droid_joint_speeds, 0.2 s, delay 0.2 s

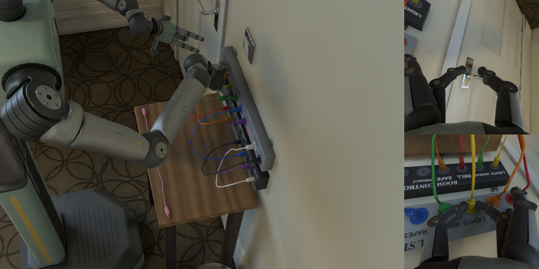R joints 43 4 -57 75 -34 -60 -1, 653 105 231, 55 22 -80, -14 97 17, 12, tips 0 -15 144, 23 78 145, 0 14 146, -23 77 145. L joints 20 61 -47 121 -23 -77 29, 540 352 268, 65 36 -67, -58 81 -13, 22, tips 0 21 145, 23 -100 131, 0 -19 147, -23 -100 132. Torso joints 914. Base. Camera 241 -971 1551, 17 55 -82, 97 -24 4

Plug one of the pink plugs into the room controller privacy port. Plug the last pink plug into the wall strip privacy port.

[-0.01, 0.00, 0.03, 0.04, -0.03, -0.03, 0.01, 0.85, 0.000, 0.000, 0.000, 0.000, 0.053, -0.030, 0.000, 0.012, 0.003, 0.000, 0.050, -0.030, 0.01, -0.01, -0.04, 0.02, 0.02, -0.07, 0.00, 0.83, 0.000, 0.000, 0.000, 0.000, 0.000, 0.000, 0.000, 0.000, 0.000, 0.000, 0.000, 0.000, 0.000, 0.000, 0.000, 0.00]
